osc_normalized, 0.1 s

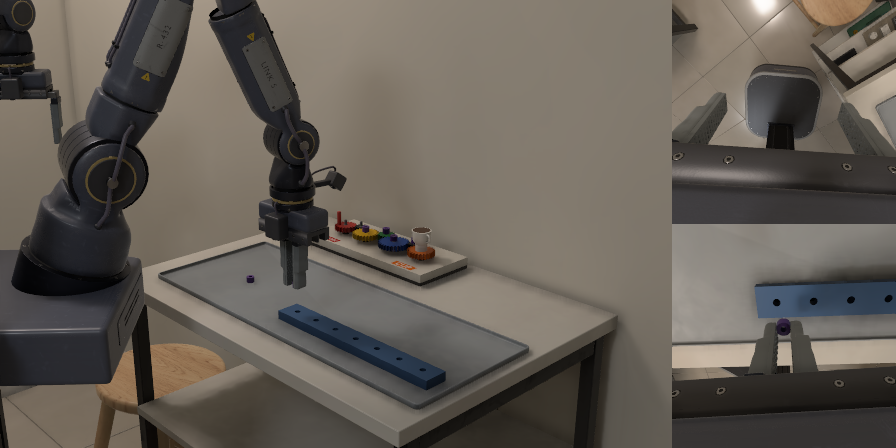R 130 -467 82, 0 0 -100, -72 -69 0, 12. L 445 28 242, 0 0 -100, 0 -100 0, 110. Base. Camera -1173 -498 615, 95 -2 -32, -3 -100 -1

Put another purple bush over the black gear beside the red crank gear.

[0.135, -0.046, 0.014, 0.000, 0.002, 0.022, 1.00, 0.000, 0.000, 0.000, 0.000, 0.000, 0.000, -1.00, 0.000, 0.000, 0.000]
